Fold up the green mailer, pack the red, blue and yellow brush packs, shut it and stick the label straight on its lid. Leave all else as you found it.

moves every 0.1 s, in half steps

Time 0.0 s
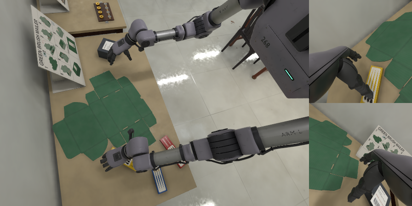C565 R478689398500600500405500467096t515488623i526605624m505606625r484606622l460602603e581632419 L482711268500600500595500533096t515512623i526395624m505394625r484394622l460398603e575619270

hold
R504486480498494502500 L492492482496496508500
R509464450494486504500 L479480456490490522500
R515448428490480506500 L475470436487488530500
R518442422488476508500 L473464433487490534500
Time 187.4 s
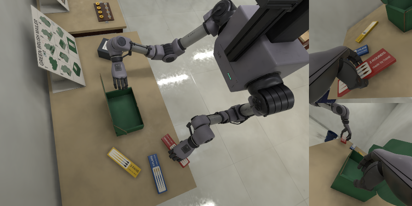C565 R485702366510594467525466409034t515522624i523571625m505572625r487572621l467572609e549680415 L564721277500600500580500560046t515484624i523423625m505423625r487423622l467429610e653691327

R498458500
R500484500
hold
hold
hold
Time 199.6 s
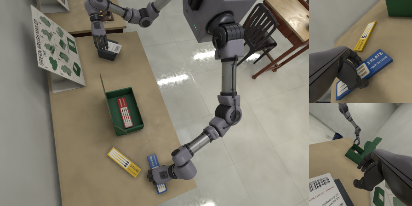C565 R451697429512594468531466411034t515522624i523571625m505572625r487572621l467572609e510680482 L538731249500600500597500524047t515485624i523423626m505423625r487425622l467427610e612657312

L500496500r500503500
L500480500
L500462498m500507498
L502452498
L494452500
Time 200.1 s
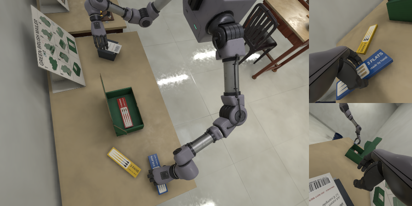C565 R451697429512594468531466411034t515522624i523571625m505572625r487572621l467572609e510680482 L538724249500600500597500524046t514485624i523423626m505424626r487425622l467429610e615651310

L464452511
L430450523
L419450540500498500500
L425448551
L443450567500498500500
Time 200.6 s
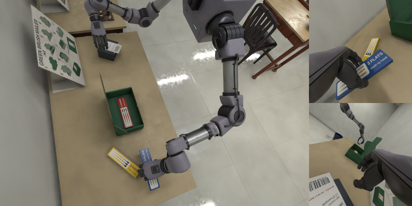C565 R451697429512594468531466411034t515522624i523571625m505572625r487572621l467572609e510680482 L523711257500600500597500525046t514485624i523423626m505424626r487425622l467429610e612652309

L458454579500498500500
L472460591500498500500
L484466592
L492470594502498500500t503477496r500504499
L498474592
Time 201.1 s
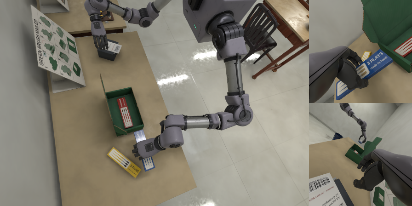C565 R451697429512594468531466411034t515522624i523571625m505572625r487572621l467572609e510680482 L516701280501600499596500527046t514485624i523423626m505424626r487425622l467429610e618647308

L500482590502498500500
L502486590
L502490592502498500500
L502492596
L496498600500498500500
